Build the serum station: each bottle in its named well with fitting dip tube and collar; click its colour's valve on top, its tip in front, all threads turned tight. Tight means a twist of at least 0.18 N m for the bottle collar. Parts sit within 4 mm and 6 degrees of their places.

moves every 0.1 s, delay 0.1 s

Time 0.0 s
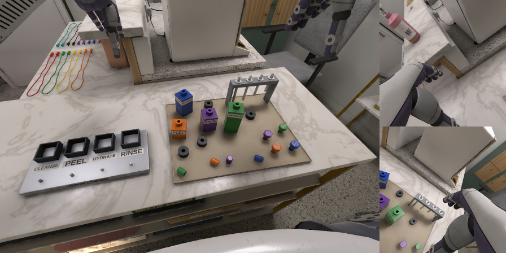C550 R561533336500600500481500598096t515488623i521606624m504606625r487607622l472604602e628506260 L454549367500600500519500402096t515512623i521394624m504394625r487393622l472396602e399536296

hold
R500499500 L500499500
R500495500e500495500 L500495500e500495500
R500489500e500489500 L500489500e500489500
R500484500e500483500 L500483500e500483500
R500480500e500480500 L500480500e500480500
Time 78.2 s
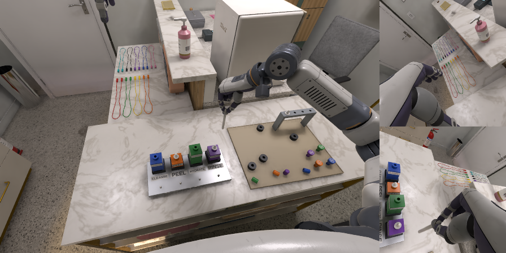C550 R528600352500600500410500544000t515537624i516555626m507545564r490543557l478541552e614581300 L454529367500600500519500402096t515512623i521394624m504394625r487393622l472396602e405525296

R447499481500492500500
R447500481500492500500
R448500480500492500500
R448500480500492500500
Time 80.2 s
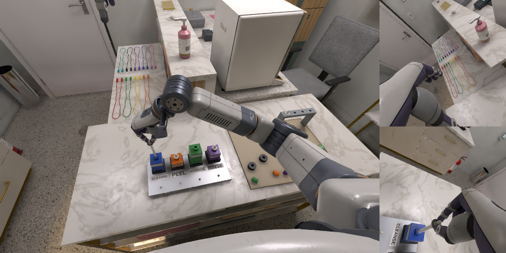C550 R468613331500600500401500516000t515537624i516555626m507545564r490543557l478541552e567595318 L454529367500600500519500402096t515512623i521394624m504394625r487393622l472396602e405525296

R500508500
R500507500
R500505500
R500502500
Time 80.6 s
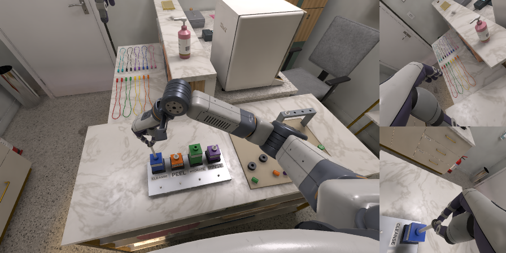C550 R468616331500600501401500516000t515537624i516555626m507545564r490543557l478541552e568596317 L454529367500600500519500402096t515512623i521394624m504394625r487393622l472396602e405525296

hold
hold
R502508500500500502500
R504516500501500504500
R505523500
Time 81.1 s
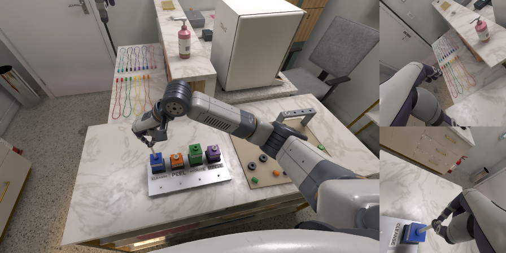C550 R468617331499600501401499516000t515537624i516555626m507545564r490543557l478541552e569597316 L454529367500600500519500402096t515512623i521394624m504394625r487393622l472396602e405525296

R503525500500500502500
R501528500
R500530500500500501500
R500527500
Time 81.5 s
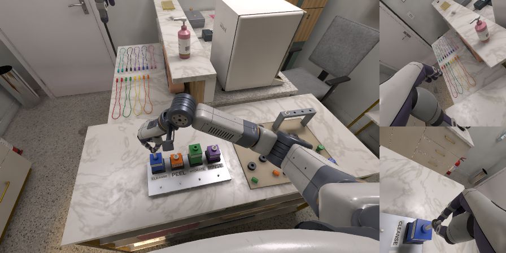C550 R469628331496600501401496516000t515537624i516555626m507545564r490543557l478541552e573603310 L454529367500600500519500402096t515512623i521394624m504394625r487393622l472396602e405525296

R500520500t501505499i501495498
R500510500t500502500i500498500
R500504500t500499500i500501500
Rt500497500i500503500
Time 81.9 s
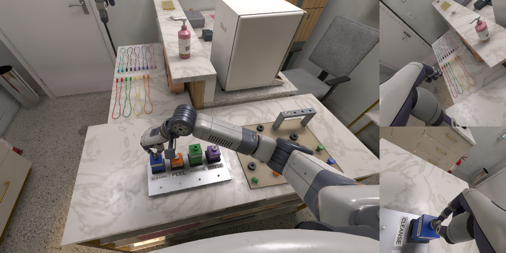C550 R469635331495600501401495516000t515537624i516556626m507545564r490543557l478541552e573605309 L454529367500600500519500402096t515512623i521394624m504394625r487393622l472396602e405525296

Rt500495499i500505499
Rt500493500i499508500m500501503r500500503l500500502
Rt500496500i499506500m500501504r500500504l500500503
Ri499503500m500500505r500500504l500500504
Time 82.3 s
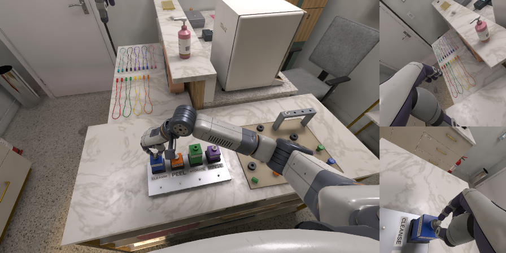C550 R469636331495600501401495516008t515531624i516562625m507545566r490542559l478541553e573605308 L454529367500600500519500402096t515512623i521394624m504394625r487393622l472396602e405525296

Rm500497505r500498505l501498505
Rm500498504l501498503
Rm500499504r500498503l501499503
Rr500500502
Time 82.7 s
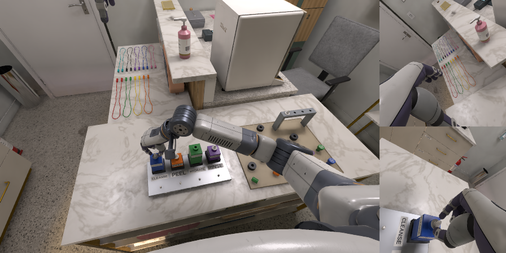C550 R469636331495600501401495516008t515530624i515564625m507543571r490541564l478539558e573605308 L454529367500600500519500402096t515512623i521394624m504394625r487393622l472396602e405525296

Rl500500501
R500497500r500500501
R501485500
R504472502
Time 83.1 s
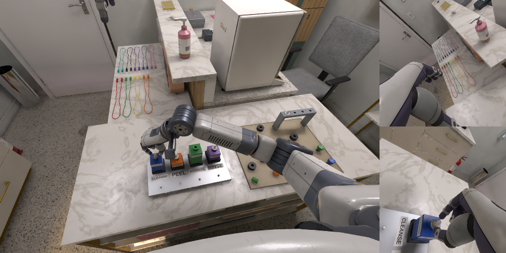C550 R469635331495600501401495516008t515530624i515564625m507543574r490540566l478539559e573605309 L454529367500600500519500402096t515512623i521394624m504394625r487393622l472396602e405525296

R519469508500501500500
R535475513500502500500
R547486518500503499500
R552493520499504499500
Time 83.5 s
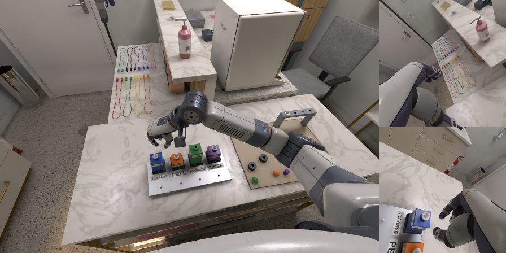C550 R481623335495600502402495518008t515530624i515564625m507543574r490540566l478539559e583599310 L454529367500600500519500402096t515512623i521394624m504394625r487393622l472396602e405525296

R553497520499504499500
R552497520500503500500
R552497520500503500500
R553497520500504499500
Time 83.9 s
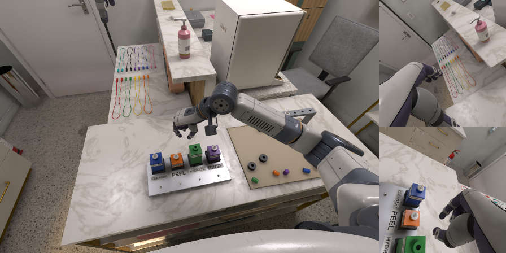C550 R500622342496600501403496522008t515530624i515564625m507543574r490540566l478539559e596595306 L454529367500600500519500402096t515512623i521394624m504394625r487393622l472396602e405525296

R552498520499504499500
R553498520499504499500e532479484
R553497520500503499500
R553497520500503499500
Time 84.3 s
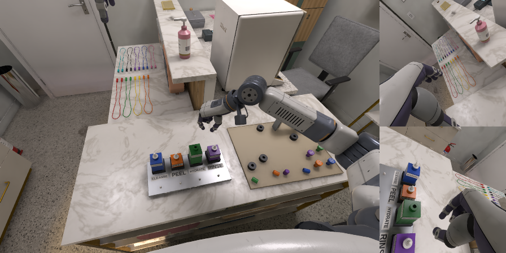C550 R522621350497600501404497528008t515530624i515564625m507543574r490540566l478539559e611588299 L454529367500600500519500402096t515512623i521394624m504394625r487393622l472396602e405525296

R552498519500503499500
R552497520500504499500
R552497520500504500500
R553498520499504500500
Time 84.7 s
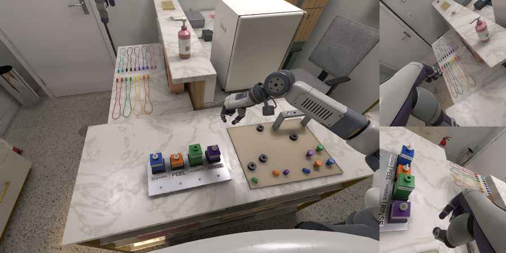C550 R547620359498600501406497533008t515530624i515564625m507543574r490540566l478539559e622579290 L454530367500600500519500402096t515512623i521394624m504394625r487393622l472396602e405525296

R552498520500504499500
R552497520500503499500
R553497520500503499500
R553497521500504499500
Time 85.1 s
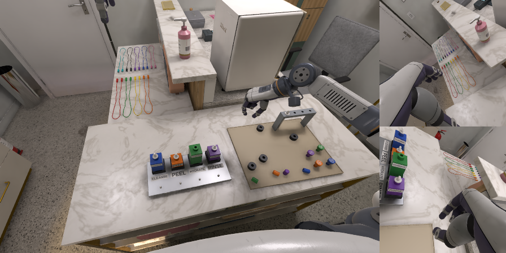C550 R569619368498600501407498538008t515530624i515564625m507543574r490540566l478539559e626575287 L454530367500600500519500402096t515512623i521394624m504394625r487393622l472396602e405525296

R552498520500504499500
R552497520500504499500
R552498520499503499500
R552497520500503499500
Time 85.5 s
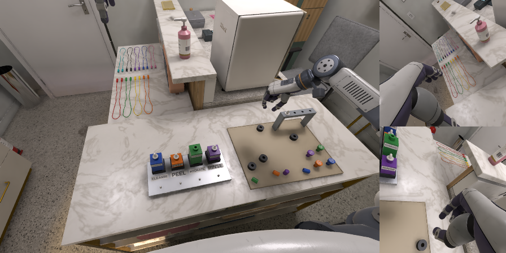C550 R591618376499600500410499543008t515530624i515564625m507543574r490540566l478539559e626574288 L454529367500600500519500402096t515512623i521394624m504394625r487393622l472396602e405525296

R551498520500504499500e493495515
R552500520500504499500
R546510518500503499500
R537523514500502499500
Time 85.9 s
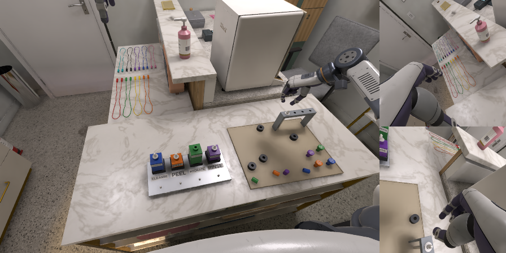C550 R611618383499600501412499547008t515530624i515564625m507543574r490540566l478539559e622573295 L454529367500600500519500402096t515512623i521394624m504394625r487393622l472396602e405525297

R522530508
R509528504500501499500
R501517501
hold
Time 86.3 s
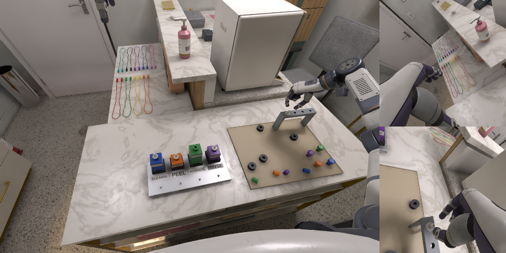C550 R617628385499600500412499548008t515530624i515564625m507543574r490540566l478539559e617575300 L454529367500600500519500402096t515512623i521394624m504394625r487393622l472396602e405525296

hold
R500500500
R500502500
R500508500
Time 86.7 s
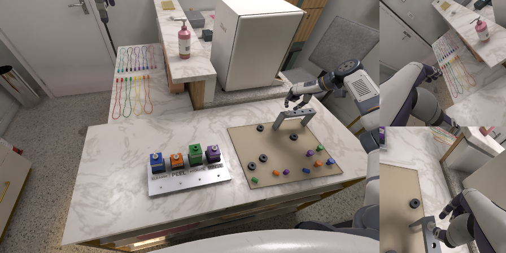C550 R617629385500600500412500548008t515530624i515564625m507543574r490540566l478539559e617575300 L454529367500600500519500402096t515512623i521394624m504394625r487393622l472396602e405525297

R500513500499500499500t500505500i501495500
R500516500
R499514501
R500509500t500504500i500495500
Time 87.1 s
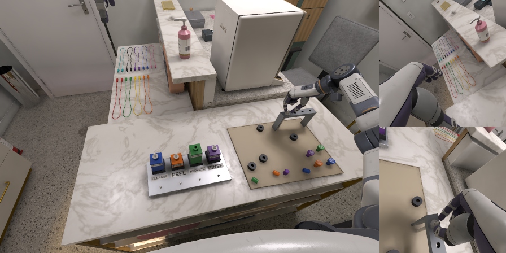C550 R617634385501600499412501548002t515534624i516559625m507543574r490540566l478539559e615577301 L454529367500600500519500402096t515512623i521394624m504394625r487393622l472396602e405525296

Rt500504500
Rt499504500i500495500
Rt500503499i501497499
R500501500t500506497i501493497m500500498r500500497l501500498
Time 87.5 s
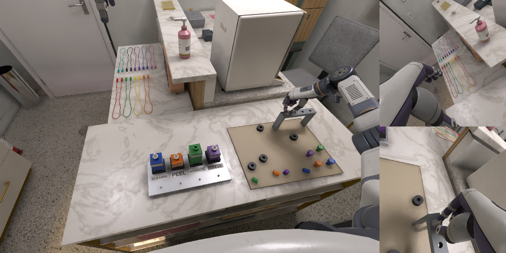C550 R617635385501600500412501548000t515536625i516557626m507543574r490540566l478539559e615577301 L454529367500600500519500402096t515512623i521394624m504394625r487393622l472396602e405525297

Rt501506497m500500497
Rt501508498i501492498m500500497r500500497l501500497
Rm500500497r500500497
Rm500500497l501500498
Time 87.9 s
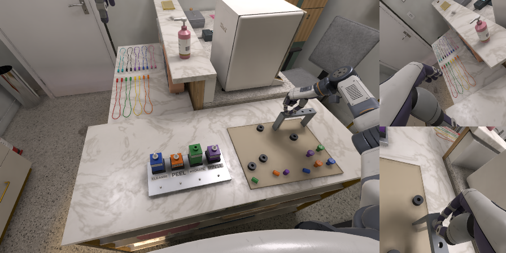C550 R617635385501600500412501548000t515536624i516556626m507543570r490540562l479539556e615577301 L454529367500600500519500402096t515512623i521394624m504394625r487393622l472396602e405525296

Rt501509498m500500497r500500497l500500498
R500499500
R500487500t501508498m500500497r500501497l500501498
R500473500
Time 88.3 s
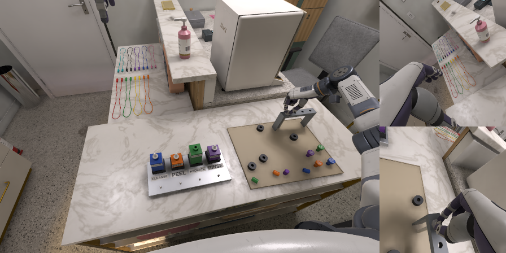C550 R617635385501600499412501548000t515537625i516556626m507543568r490540560l479539554e615577301 L454529367500600500519500402096t515512623i521394624m504394625r487393622l472396602e405525296

R500458501
R500449500m500501498r500501499l500501499
R500445500
R497447499e508479499
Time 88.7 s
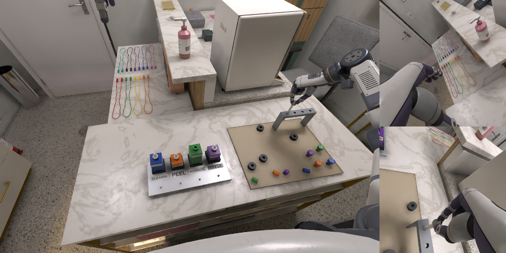C550 R617614385501600500412501548000t515537625i516556626m507544564r490541558l478541553e619571299 L454529367500600500519500402096t515512623i521394624m504394625r487393622l472396602e405525297

R485455494
R471466487
R459480482
R452490479
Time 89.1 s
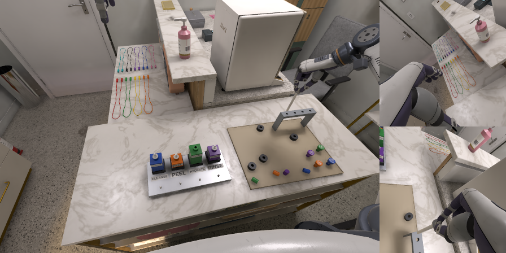C550 R609600382501600500412501548000t515537625i516556626m507544564r490542558l478541553e623567296 L454530367500600500519500402096t515512623i521394624m504394625r487393622l472396602e405525296

R449496477
R449496477
R449496478
R449496478e505496493
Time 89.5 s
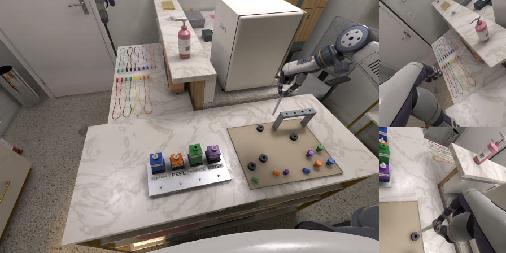C550 R588598373501600500413501548000t515537625i516556626m507544564r490542558l478541553e628567288 L454530367500600500519500402096t515512623i521394624m504394625r487393622l472396602e405525296

R450496478
R450495478
R449496478
R449496478
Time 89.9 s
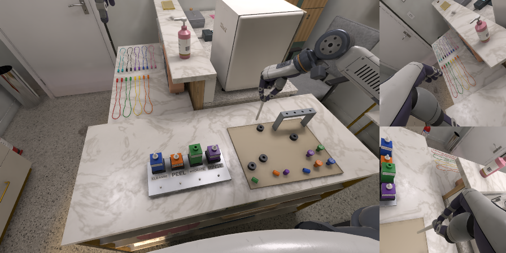C550 R567596364501600500413501548000t515537625i516556626m507544564r490542558l478541553e629566286 L454529367500600500519500402096t515512623i521394624m504394625r487393622l472396602e405525297

R450496478t502508497r500501499
R450496478
R450496478
R449496477
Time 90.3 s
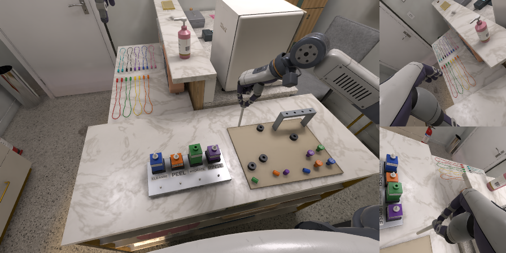C550 R544594354501600500412501548000t515537624i516556626m507544564r490542557l478541552e624570293 L454529367500600500519500402096t515512623i521394624m504394625r487393622l472396602e405525296

R450496478
R450495478
R450495478
R450498478
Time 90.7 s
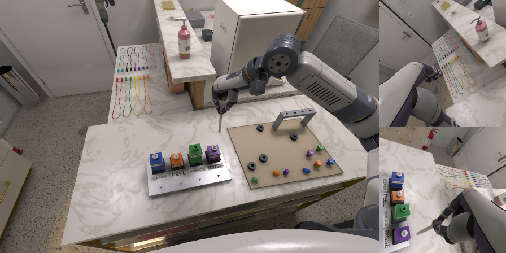C550 R526592346501600500413501548000t515537624i516556626m507544564r490542557l478541552e617574301 L454529367500600500519500402096t515512623i521394624m504394625r487393622l472396602e405525296

R456510480
R465522484e478513512
R480528491
R492527496
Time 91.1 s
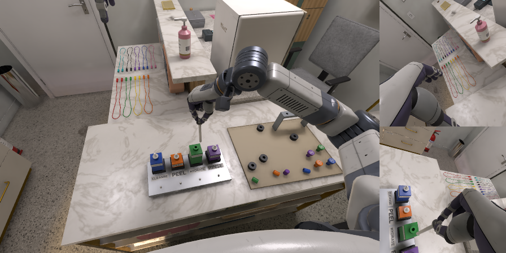C550 R508599338501600500412501548000t515537624i516556626m507544564r490542557l478541552e604580310 L454529367500600500519500402096t515512623i521394624m504394625r487393622l472396602e406525296

R500517499
hold
hold
hold
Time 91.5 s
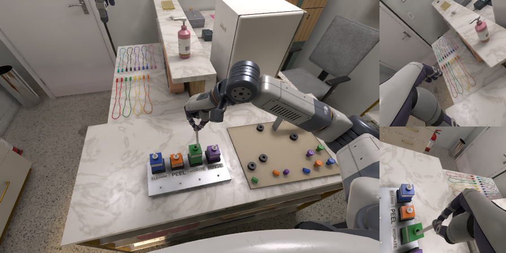C550 R508603338501600500412501548000t515537624i516556626m507544564r490542557l478541552e604582308 L454529367500600500519500402096t515512623i521394624m504394625r487393622l472396602e405525296

R496501502
R494503504
R495506503
R497508502
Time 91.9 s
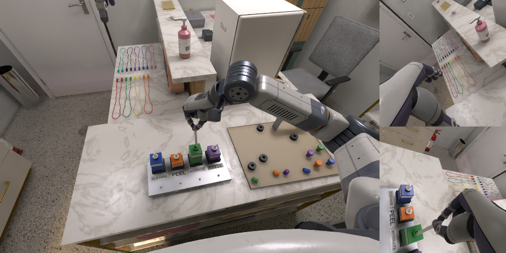C550 R507604339501600500412501548000t515537624i516556626m507544564r490542557l478541552e603583309 L454529367500600500519500402096t515512623i521394624m504394625r487393622l472396602e405525296

R499509501
R500509500
hold
R500503500
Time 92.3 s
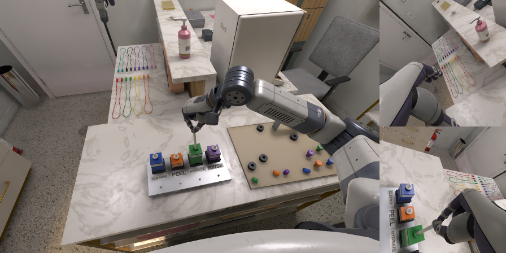C550 R506608339501600499412501548000t515537624i516556626m507544564r490542557l478541552e603585308 L454529367500600500519500402096t515512623i521394624m504394625r487393622l472396602e405525296

hold
hold
R504509498501500503500
R508518496503500506500
R508527496503500505500
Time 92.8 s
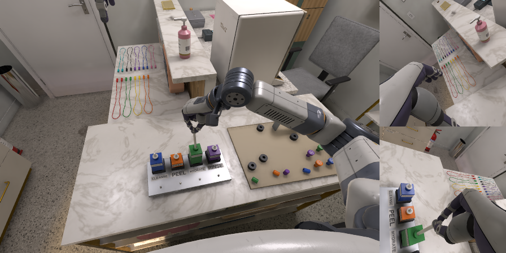C550 R506609339499600500412499548000t515537624i516556626m507544564r490542557l478541552e604585307 L454529367500600500519500402096t515512623i521394624m504394625r487393622l472396602e405525296

R505531498502500503500
R501535499
R499535500
R499531500
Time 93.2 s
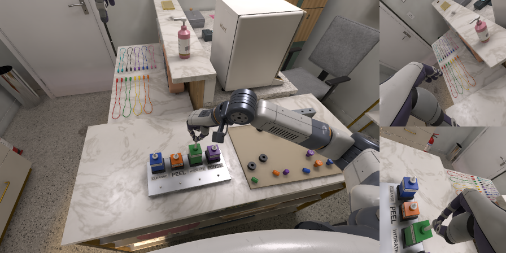C550 R508621338494600503413494548000t515537624i516556626m507544564r490542557l478541552e609590299 L454529367500600500519500402096t515512623i521394624m504394625r487393622l472396602e405525297

R500524500t501505499i501494498
R501514500t500502499i500498499
Rt500499500i500501500
Rt500497500i499503500
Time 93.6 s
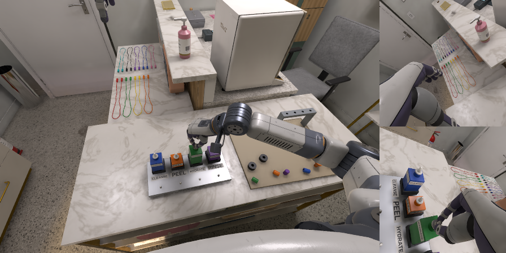C550 R508632338494600503413494548000t515536624i516556626m507544564r490542557l478541552e609593296 L454529367500600500519500402096t515512623i521394624m504394625r487393622l472396602e405525296

Rt500495500i499505500
Rt500493500i499508500m500501503r500499504l500498502
Rt500496500i499506500m500500504l500499504
Ri500503500
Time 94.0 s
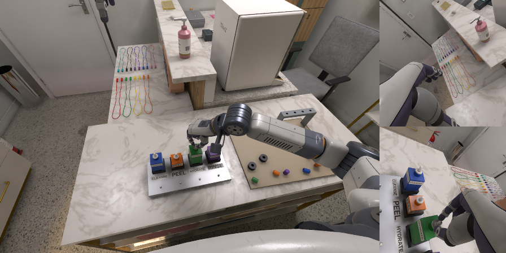C550 R508632338494600503413494548008t515531624i515563626m507545566r490542559l478540554e609593296 L454529367500600500519500402096t515512623i521394624m504394625r487393622l472396602e405525296

Rm499500503r500500502l500500503
Ri500499500m499498505r500500502
Rl500500502
Rm500499504r500500502
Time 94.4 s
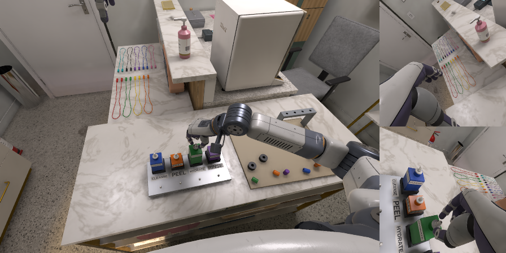C550 R508632338494600503413494548009t515530624i515564626m506543571r490541562l478540557e609593296 L454529367500600500519500402096t515512623i521394624m504394625r487393622l472396602e405525296

Rr500500502l501500501
R500499500l501500501
R500493500m500501501r500500502
R500487500r500499501l500499501
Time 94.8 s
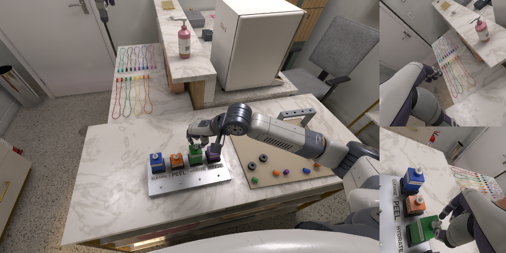C550 R508631338494600503413494548008t515530624i515563626m506543574r490541565l479540559e609593297 L454529367500600500519500402096t515512623i521394624m504394625r487393622l472396602e405525296

R500485500r500499501
R500488500
R500493500
R500497499
